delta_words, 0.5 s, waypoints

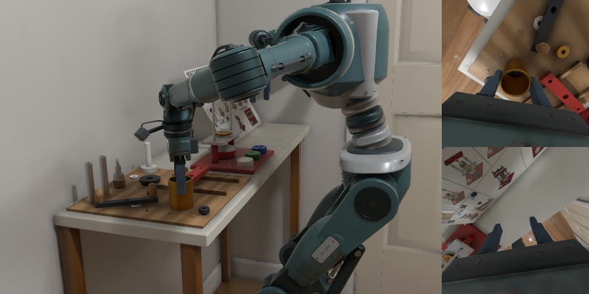R 131 303 1795, 0 100 0, 76 0 65, 59. L -108 391 1126, 0 100 0, -16 0 99, 57. Base. Camera 455, -1 26 97, 100 3 0

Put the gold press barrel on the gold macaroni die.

R right 0 L right 6 up 21 away 10 tipaway 0 close 10 B500500500
